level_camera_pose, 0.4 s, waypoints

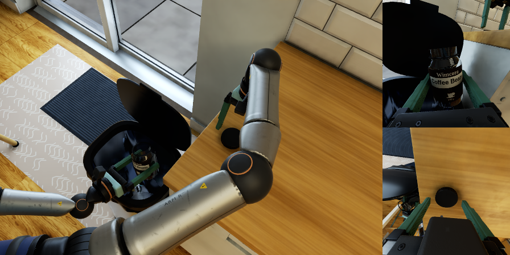R 150 730 430, -16 96 -22, 82 1 -58, 80. L -93 888 423, 72 13 68, 69 -28 -67, 70. Camera 1671, 4 85 52, 100 -5 0
R538682358484596478582501442080 L477722356572513568569472433070

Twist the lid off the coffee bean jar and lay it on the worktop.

R526665355484596478582501443080 L477722356571520567549417473061
